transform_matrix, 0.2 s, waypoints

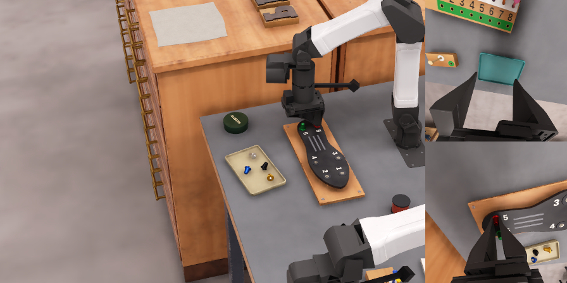R 285 -377 831, -1 0 -100, -3 100 0, 12. L 396 295 889, 1 -4 -100, -4 100 -4, 75. Camera 725 1032 2048, -8 -75 -66, -99 16 -6
right matrix: -0.999 -0.035 -0.006 0.285 -0.035 0.999 -0.005 -0.377 0.007 -0.005 -1.000 0.831; gripper: 0.012
left matrix: -0.999 -0.041 0.006 0.396 -0.041 0.998 -0.040 0.295 -0.004 -0.040 -0.999 0.889; gripper: 0.075

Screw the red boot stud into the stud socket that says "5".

right matrix: -0.923 0.384 -0.003 0.285 0.384 0.923 -0.005 -0.376 0.001 -0.006 -1.000 0.831; gripper: 0.002
left matrix: -0.999 -0.040 0.005 0.396 -0.040 0.998 -0.040 0.294 -0.004 -0.040 -0.999 0.889
